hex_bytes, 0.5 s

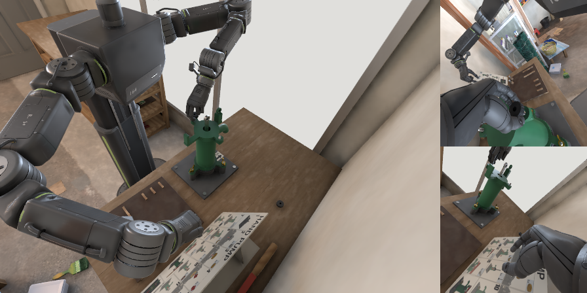R -47 558 174, 0 100 0, 66 0 75, 13, tips 13 21 105, 13 58 105, 5 36 62, -9 34 56, -18 32 50. L -55 540 596, -1 100 -2, 45 2 89, 22, tips 13 -22 104, 20 -56 105, 5 -56 105, -9 -35 47, -18 -35 42. Base. Camera 839, 6 77 64, 100 -7 0

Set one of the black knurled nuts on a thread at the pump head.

800800800800800800D8480080080080080080080080080080080080080080080080780183E802816B07E95800800800800800800800800800800800800800800800800800800
